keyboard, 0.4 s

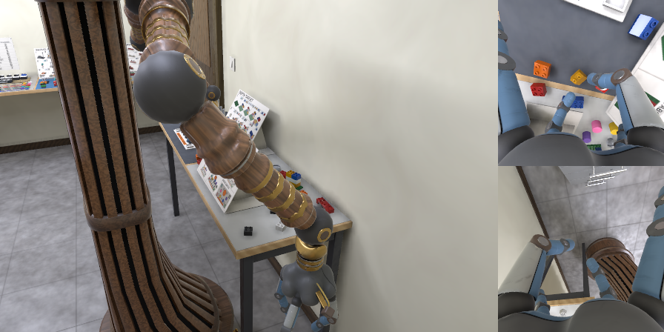R 135 745 637, 0 100 0, -85 0 52, 41, tips 0 -31 179, 146 0 157, 0 30 179, -145 0 159. L -183 798 1830, 0 100 0, 11 0 99, 41, tips 0 30 179, 146 0 157, 0 -31 179, -146 0 157. Base. Camera 864, 0 45 89, 100 0 0

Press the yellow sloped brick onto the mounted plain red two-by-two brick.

L> a4 f7 s4
